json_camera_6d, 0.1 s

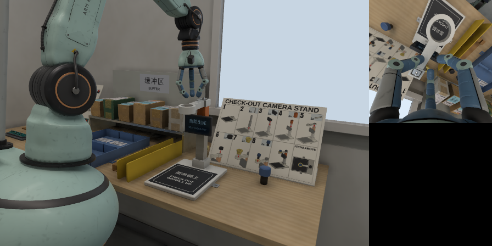R 28 -106 936, 5 98 20, -85 -6 52, 31, tips 0 -23 147, 20 12 147, -20 12 147. Base. Camera 420, 3 -97 -23
{"arm": {"position": [0.028, -0.106, 0.936], "rotation": [-0.517, 0.195, -0.833, -0.854, -0.057, 0.517], "gripper": 0.031, "thumb": [0.000, -0.023, 0.147], "index": [0.020, 0.012, 0.147], "middle": [-0.020, 0.012, 0.147]}, "base": [0.000, 0.000, 0.000]}

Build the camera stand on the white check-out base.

{"arm": {"position": [0.005, -0.125, 0.951], "rotation": [-0.486, 0.214, -0.848, -0.866, 0.017, 0.500], "gripper": 0.013, "thumb": [0.000, -0.015, 0.146], "index": [0.012, 0.007, 0.145], "middle": [-0.011, 0.007, 0.145]}, "base": [0.000, 0.000, 0.000]}
